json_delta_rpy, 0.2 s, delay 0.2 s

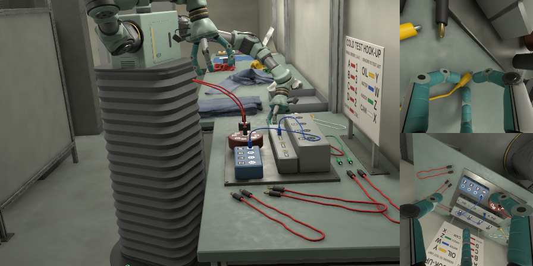R 476 -290 367, 26 -4 -97, -32 94 -13, 100, tips 0 -58 147, 50 29 147, -50 29 146. L 502 225 13, 2 -58 -81, 3 -81 58, 25, tips 0 21 133, 18 -10 133, -18 -10 133. Base. Camera 1077 -1469 561, -47 83 -29, 88 47 -8

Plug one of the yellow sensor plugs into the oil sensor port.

{"right": {"grip": 0.71}, "left": {"position": {"x": 0.3, "y": 0.1, "z": -2.0}, "grip": 0.09, "thumb": {"thumb_x": 0.0, "thumb_y": -1.9, "thumb_z": 0.0}, "index": {"index_x": -1.9, "index_y": 0.7, "index_z": 0.0}, "middle": {"middle_x": 1.7, "middle_y": 0.9, "middle_z": 0.1}}}
